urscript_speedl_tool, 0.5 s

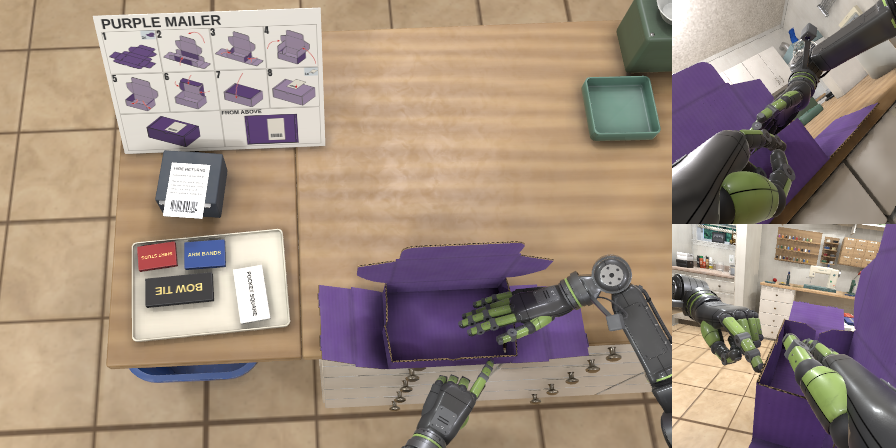R 331 1354 296, -31 80 -51, -95 -31 10, 30, tips 55 104 74, 27 144 97, 4 154 102, -17 142 101, -40 121 87. L 245 1366 221, 35 75 56, -39 66 -64, 0, tips 33 -78 95, 29 -110 121, 5 -40 64, -10 -37 59, -22 -38 55. Base. Camera 2286, 0 93 37, 100 0 0

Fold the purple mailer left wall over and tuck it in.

speedl(in_tool([-0.040, 0.027, 0.039, -0.06, -0.55, -0.22]), a=5) # right
rq_move(177) # right
set_thumb([0.000, 0.000, 0.000]) # right
set_index([0.000, 0.000, 0.000]) # right
set_middle([0.000, 0.000, 0.000]) # right
set_ring([0.000, 0.000, 0.000]) # right
set_little([0.000, 0.005, -0.007]) # right
speedl(in_tool([0.000, 0.000, 0.000, 0.00, 0.00, 0.00]), a=5) # left
rq_move(255) # left
set_thumb([0.000, 0.000, 0.000]) # left
set_index([0.000, 0.000, 0.000]) # left
set_middle([0.000, 0.000, 0.000]) # left
set_ring([0.000, 0.000, 0.000]) # left
set_little([0.000, 0.000, 0.000]) # left
set_base([0.000, 0.000, 0.000])
